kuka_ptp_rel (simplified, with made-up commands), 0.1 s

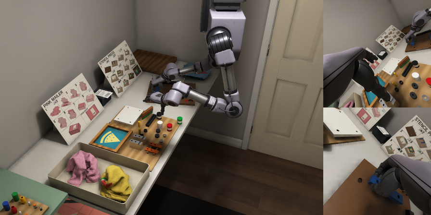R joints -15 7 87 0 -35 7, 370 -329 54, 1 -3 -100, 100 -7 1, 19, tips 16 29 124, 22 63 125, 5 63 125, -12 43 55, -28 40 51. L joints -21 14 134 50 -66 -40, 360 170 287, 22 -27 -94, -60 72 -35, 96, tips 15 12 123, 26 -105 124, 5 -106 125, -16 -106 122, -40 -102 103. Torso joints 762. Base. Camera 323 1787 1450, 0 -81 -59, -100 -1 1

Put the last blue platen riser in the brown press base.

R: PTP_REL {A1 0.19, A2 -0.03, A3 -0.66, A4 -0.01, A5 0.48, A6 -0.03}
R: GRIP(3.8)
